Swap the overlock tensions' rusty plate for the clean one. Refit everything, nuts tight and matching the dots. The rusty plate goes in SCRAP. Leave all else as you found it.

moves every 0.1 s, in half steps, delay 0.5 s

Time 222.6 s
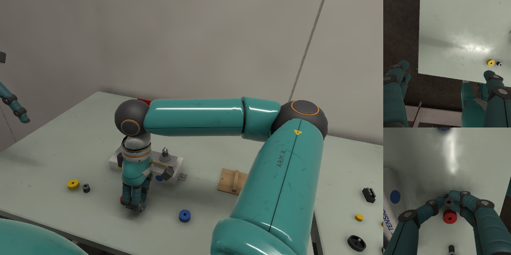C533 R476618338500600500473500404005t500488645i512511646m488511646e550554330 L386577365501600501599500485126t500575645i512426647m488426647e330536318

R500402506
R499408530
R497424558
R497456582
R496484599i500495498m500494497e469500516
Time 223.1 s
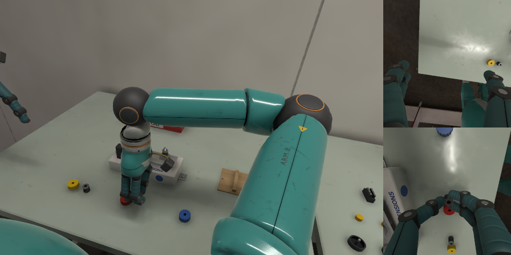C533 R476607338500600500473500404005t500488645i512510646m488510647e550547329 L387577365501600501599500485126t500575645i512426647m488426647e330536318

R497500603
R496502596503500500500t500506498
R498512568
R500518540
R499512520t500508497
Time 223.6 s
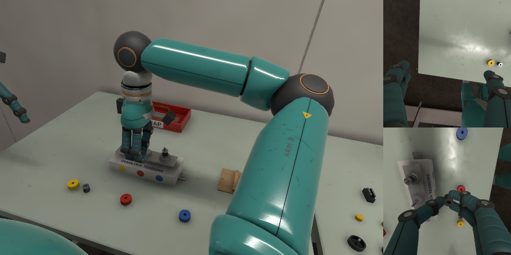C533 R476590355500600499473499404005t500488645i512510646m488510647e545542330 L386577365500600501599500485126t500575645i512426647m488426647e330536318

R500504506
hold
Rt500507497
R500502500
R498504501497500500500
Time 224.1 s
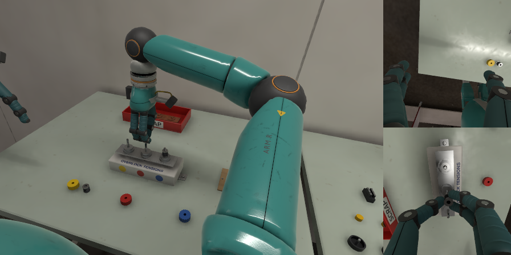C533 R475592371500600499473499404005t500488645i512510646m488510646e539545334 L387577365501600501599500485126t500575645i512426647m488426647e330536318

R498508501494500500500
R500510500
R500510500
R500510500
R500510500
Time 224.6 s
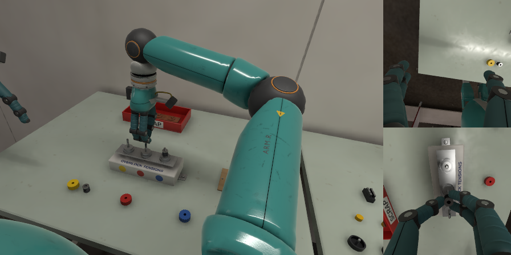C533 R475593371500600499473499404005t500488645i512510646m488510646e539545334 L387577365501600501599500485126t500575645i512426647m488426647e330536318

R500510500
R500510500
R500510500
R500510500
R499510498e498500501
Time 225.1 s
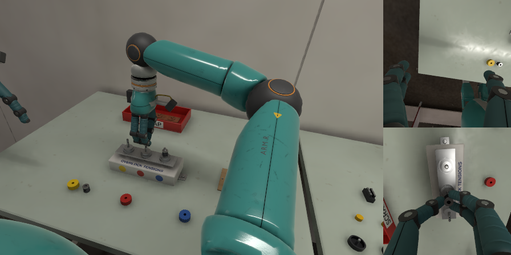C533 R475596371500600498473498404005t500488645i512510646m488510646e538547334 L386577365501600501599500485126t500575645i512426647m488426647e330536318

R499510498e500498500
R500510500
R501512502
R500510500
R500508500
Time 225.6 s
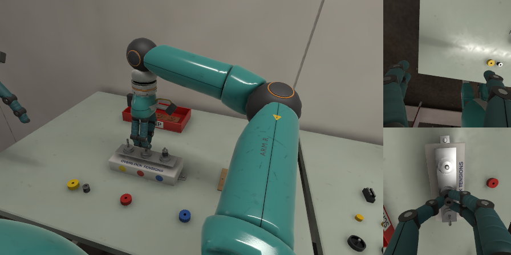C533 R475599371500600498473498404005t500488645i512510646m488510646e539548335 L386577365501600501599500485126t500575645i512426647m488426647e330536318

hold
R500502500
hold
hold
Rt500504498i500497499m500497499
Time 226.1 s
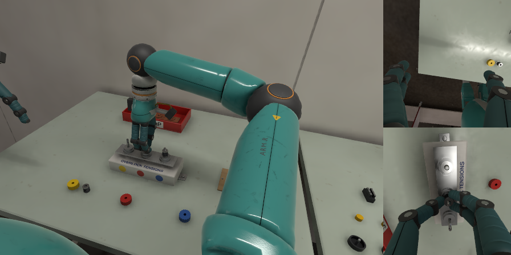C533 R475601371500600498473498404005t500488645i512510646m488510646e539549335 L386577365501600501599500485126t500575645i512426647m488426647e330535318

R500500500500498500500t500500501i500499500m500499500
Rt500498500i500502500m500502500
R500498500t500497500i500503500m500503500
R500496500t500496500i500504500m500504500
R500490500t500494500i500507500m500507500
R500484500
R500480500
R500472500t500498500
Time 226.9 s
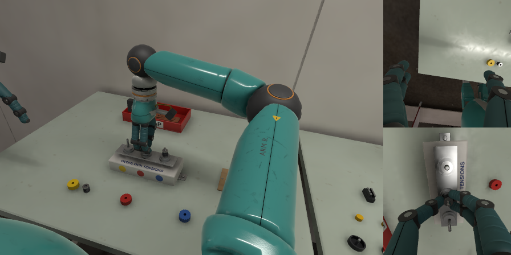C533 R475601371500600498474498404007t500487646i512511646m488511646e539549335 L386577365501600501599500485126t500575645i512426647m488426647e330535318

R499466498
R485466489i500501500
R466472476500502500500
R439484460e467480505
R420496448e448482511
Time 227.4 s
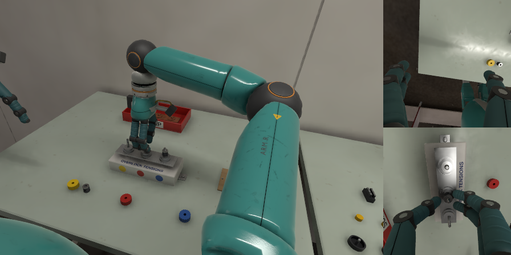C533 R475598371500600498474498404021t500480645i512518646m488519646e539547334 L386577365501600501599500485126t500575645i512426647m488426647e330535318

R409500441502500499500e441486512
R408502440e435488511
R411512440e433496511
R417530445e438502509
R443564462501500502500e457522511
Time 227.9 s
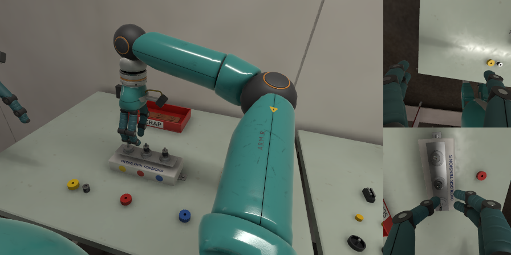C533 R465591365500600498473498404023t500479646i512519646m488519646e531542336 L387577365501600501599500485126t500575645i512426647m488426647e330536318

R470588481
R491586492
R499564498
R500534500
hold
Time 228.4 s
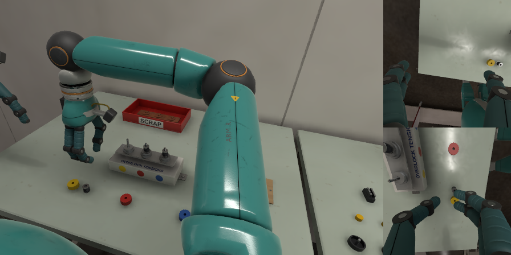C533 R442595350500600499473499404023t500479646i512520646m488519646e514542339 L386577365501600501599500485126t500575645i512426647m488426647e330535318

hold
hold
R500500500502500499500
R500502500t500502500i500497500m500498500
R500514500t500503499i500498500
